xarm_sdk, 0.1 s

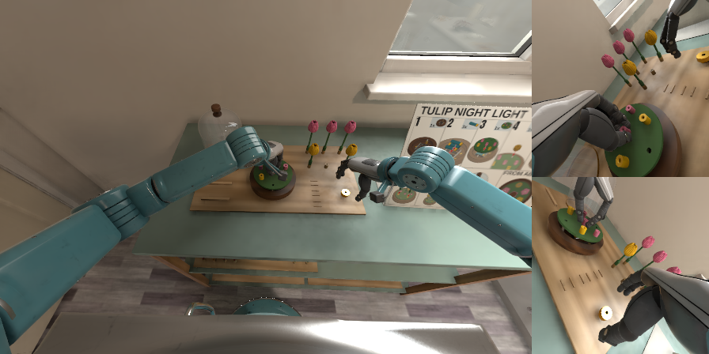R 473 -243 63, 0 0 -100, 93 38 0, 74, tips 15 4 124, 23 91 125, 6 95 125. L 523 -12 73, 3 -3 -100, -92 40 -4, 4, tips 15 -36 124, 24 -55 126, 6 -55 125. Base. Camera 144 2 548, 59 1 -80, 2 -100 0
right.set_servo_cartesian([473.4, -242.7, 63.3, 179.9, 0.2, 112.3])
right.set_gripper_position(657)
right.move_thumb(15.3, 4.0, 124.4)
right.move_index(23.5, 91.0, 125.4)
right.move_middle(6.0, 95.5, 125.2)
left.set_servo_cartesian([522.6, -12.1, 72.8, -177.7, -0.7, -113.4])
left.set_gripper_position(34)
left.move_thumb(15.0, -36.4, 124.3)
left.move_index(23.8, -55.3, 125.7)
left.move_middle(5.7, -55.2, 125.3)
base.move(0.0, 0.0, 0.0)

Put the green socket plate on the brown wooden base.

right.set_gripper_position(488)
right.move_thumb(15.3, 15.0, 124.4)
right.move_index(23.5, 79.0, 125.4)
right.move_middle(6.0, 83.5, 125.2)
left.set_servo_cartesian([522.6, -12.0, 64.8, -177.7, -0.7, -113.4])
left.set_gripper_position(0)
left.move_thumb(17.0, -48.1, 120.4)
left.move_index(22.7, -47.6, 123.7)
left.move_middle(5.6, -50.2, 123.1)
base.move(0.0, 0.1, 0.0)
